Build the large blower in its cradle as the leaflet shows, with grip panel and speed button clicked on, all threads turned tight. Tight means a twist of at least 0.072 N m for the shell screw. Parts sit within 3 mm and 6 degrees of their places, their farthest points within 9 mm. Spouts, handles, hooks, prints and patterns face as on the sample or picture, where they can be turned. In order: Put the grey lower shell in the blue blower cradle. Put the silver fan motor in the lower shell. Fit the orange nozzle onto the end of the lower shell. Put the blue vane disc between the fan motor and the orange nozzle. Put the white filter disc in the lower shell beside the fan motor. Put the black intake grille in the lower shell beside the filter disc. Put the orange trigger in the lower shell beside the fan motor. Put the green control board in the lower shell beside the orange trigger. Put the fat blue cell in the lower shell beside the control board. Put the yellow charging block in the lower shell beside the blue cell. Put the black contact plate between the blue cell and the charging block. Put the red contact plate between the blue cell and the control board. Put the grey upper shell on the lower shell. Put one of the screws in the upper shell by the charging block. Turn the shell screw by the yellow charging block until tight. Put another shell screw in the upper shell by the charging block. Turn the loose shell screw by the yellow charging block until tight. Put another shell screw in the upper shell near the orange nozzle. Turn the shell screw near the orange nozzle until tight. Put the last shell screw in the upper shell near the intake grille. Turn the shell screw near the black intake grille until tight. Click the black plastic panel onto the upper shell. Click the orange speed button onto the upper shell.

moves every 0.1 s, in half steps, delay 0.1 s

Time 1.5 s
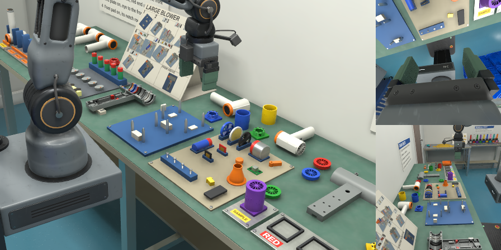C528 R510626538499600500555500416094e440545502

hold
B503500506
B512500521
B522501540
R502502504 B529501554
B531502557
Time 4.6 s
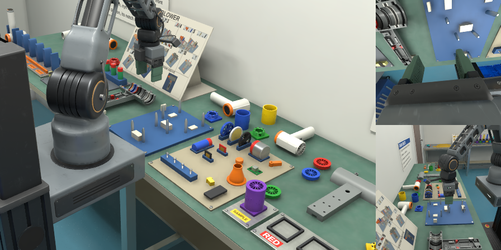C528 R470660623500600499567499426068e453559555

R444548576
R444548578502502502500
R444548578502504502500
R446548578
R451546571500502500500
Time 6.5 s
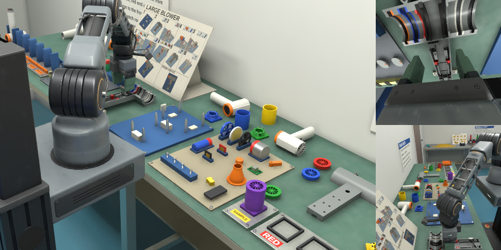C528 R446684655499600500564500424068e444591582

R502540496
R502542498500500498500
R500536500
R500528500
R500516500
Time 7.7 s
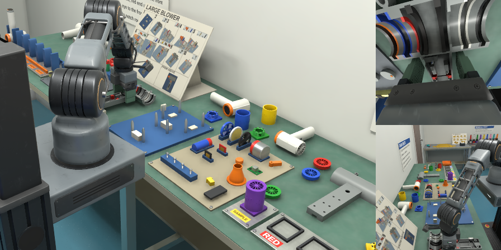C528 R447696655500600500564500424066e444598585

R500498500500500500493
hold
R500500498500500500493
hold
R500500500500500500493
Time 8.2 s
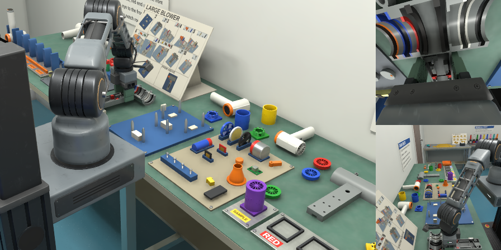C528 R447696655500600500564500424050e444598585

hold
R500500500500500500493
R500498500
R500482500
R500460500
R500440500
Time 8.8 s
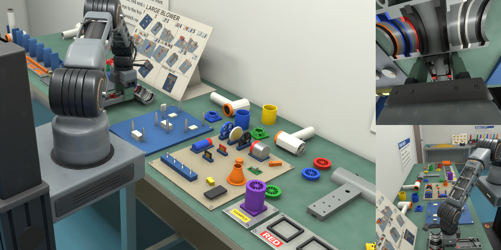C528 R446693655500600500564500424049e444597584

R502424500
R502412498
R507406490
R524418472
R542438453
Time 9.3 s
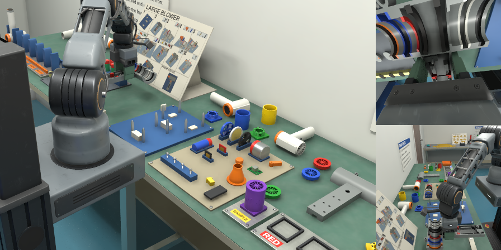C528 R448671653500600500565500424049e444584579

R557466438
R564488429
R566498425
R566500425
R566500425
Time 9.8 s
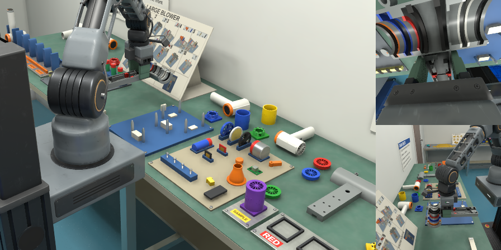C528 R464665636500600500564500424049e450569567

R566500425
R566500425
R564500425
R564508429
R559518434
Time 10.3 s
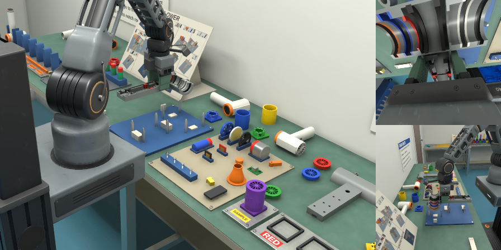C528 R482665615500600500564500424049e457561555

R544538451
R526554470498500500500
R511552487
R504540496
R500520498
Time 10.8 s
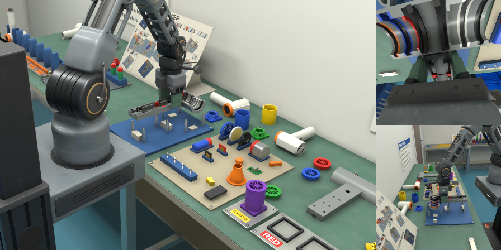C528 R491677606500600499565500424049e464563555

hold
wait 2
R500498500
R498496498
R498496498500500502500
hold
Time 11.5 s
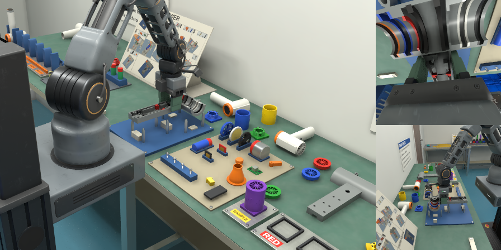C528 R490678605500600499564500424049e464564556

hold
R500512500
R500526500
R500528500
R500520500502502498500
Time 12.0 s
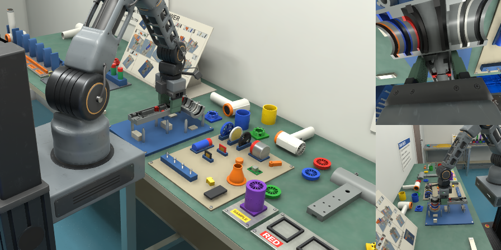C528 R490681605499600499564500424049e465565557

R500516500
R500518500500500500500
R500524502
R500528500
R500522500
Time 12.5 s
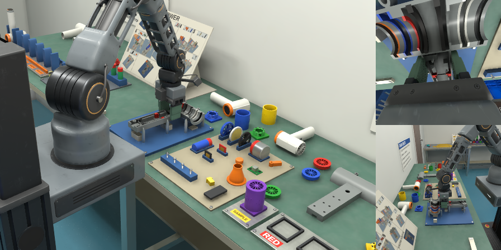C528 R490687605499600499564500423049e467569560

R500516500
R500508500
hold
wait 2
R500500500500500500511
hold
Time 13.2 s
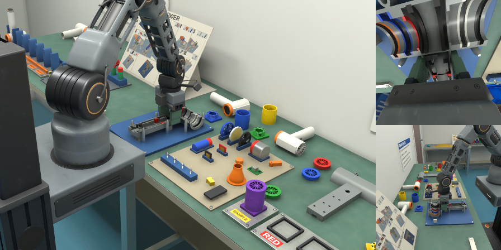C528 R490690605499600499564500423049e468571562

hold
hold
R500498500
R500482500
R500464500
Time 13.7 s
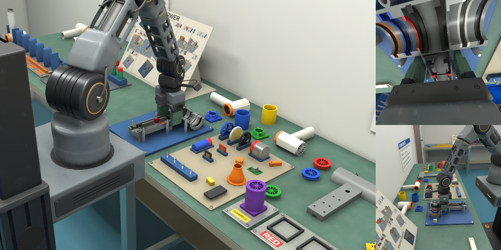C528 R490690605499600500564500423060e468571562

R500458498
R500464498
R500478500
hold
hold
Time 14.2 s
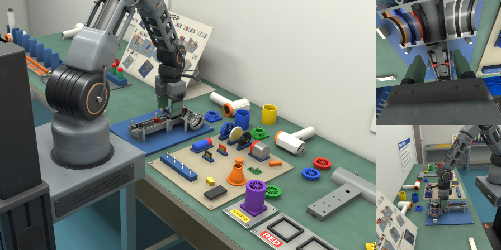C528 R490682605499600500564500423060e465566558

hold
hold
R508498495500500500497
R519496489
R538496479
R554498470
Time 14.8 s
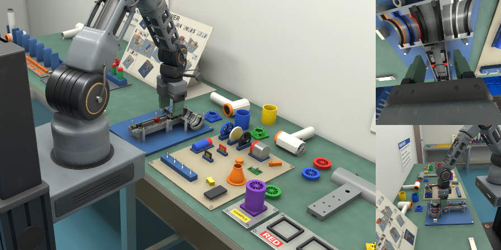C528 R492681604499600500564500423057e466566557

R571498459
R584498452
R592500447
R592502447
R592500447
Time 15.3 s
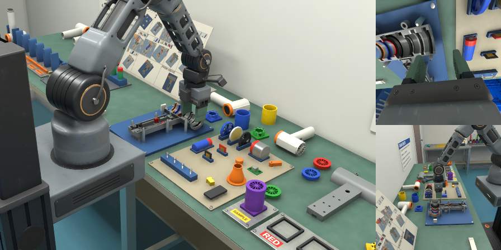C528 R512681593499600500564501423057e476567551

R592498447
R592500447
R592500447
R592500447
R592500447
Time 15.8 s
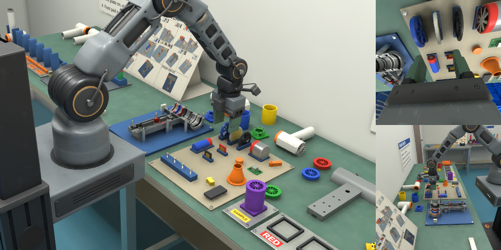C528 R538681579499600500564501423057e489571544

R586502450
R573502457
R555506468
R536510481
R519508491
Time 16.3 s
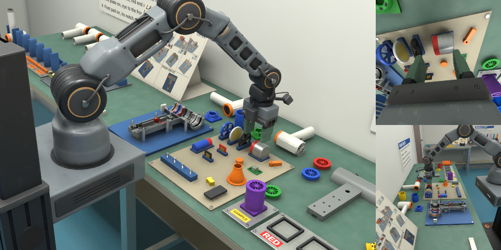C528 R559682567499600500564501423057e499579538

hold
hold
hold
R500500500
hold
R500510500
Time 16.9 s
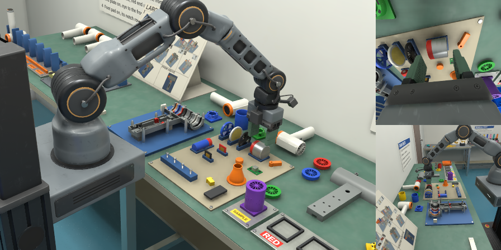C528 R561683566499600500564501423057e500581538

R500530502
R500540502
R500540502
R500528500
R500514500
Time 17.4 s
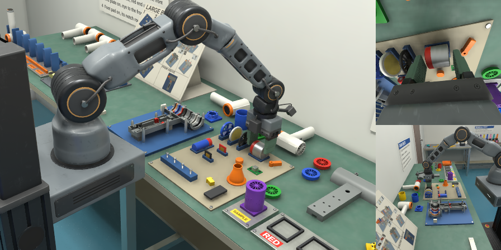C528 R561691566499600500564501423057e503585539

R500502500
hold
hold
R500500500500500498495
hold
R500500500500500500495
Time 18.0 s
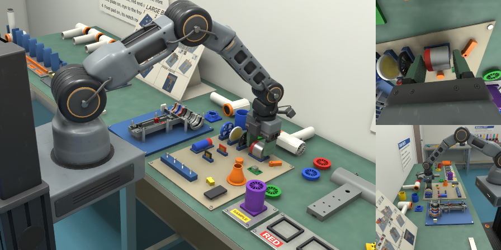C528 R561692566500600500564500423057e503586539

hold
hold
R500498500500500500495
hold
R500500500500500500495
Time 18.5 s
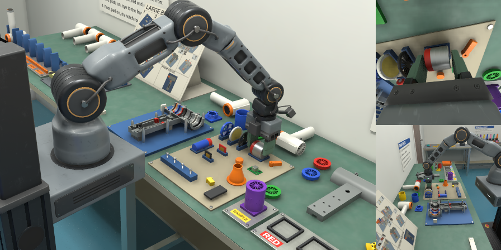C528 R561692566500600500564500423052e503586539

hold
R500500500500500500495
R500500500500500500495
hold
R500500500500500500495
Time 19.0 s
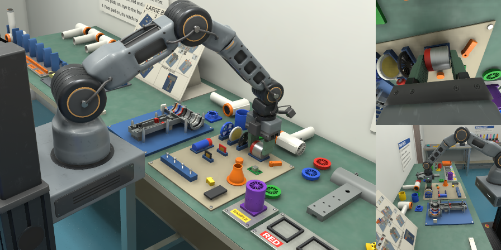C528 R561692566500600500564500423046e503586539

R500500500500500500495
hold
R500500500500500500495
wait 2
R500500500500500500504
hold
R500490500
R500472500
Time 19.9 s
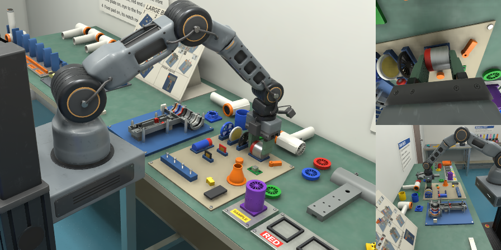C528 R561692566500600500564500423044e503586539

R496450502
R489432507
R474434522
R451450540
R434470555
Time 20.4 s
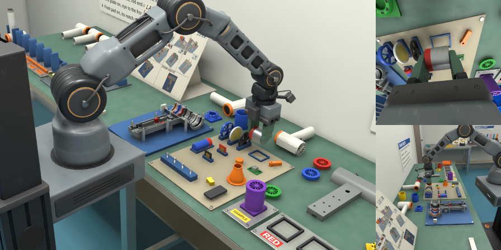C528 R559678568500600500564500423044e498578538

R425486563
R423498564
R423500564
R423500564
R423500564
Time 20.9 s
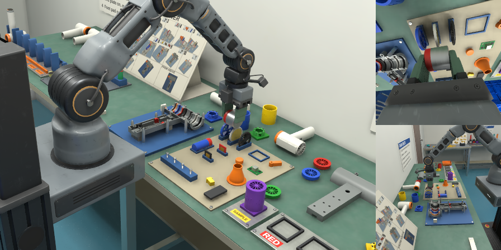C528 R538675585500600500564500423044e487570545

R423500564
R421500564
R423498564
R423498564
R427502561
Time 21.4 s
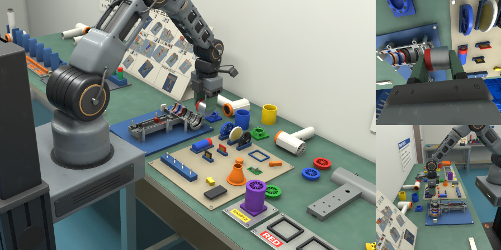C528 R517675602500600499564500423044e476568553

R436510553
R453518541
R472524524
R487522511
R496510504
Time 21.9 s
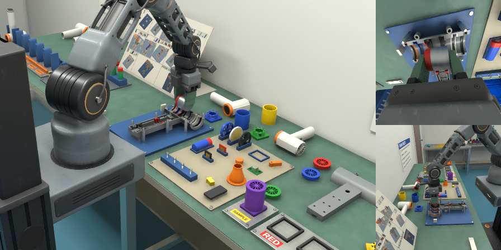C528 R502678614500600499564499423044e470571561

hold
R500500498500502500500
hold
hold
R500510500
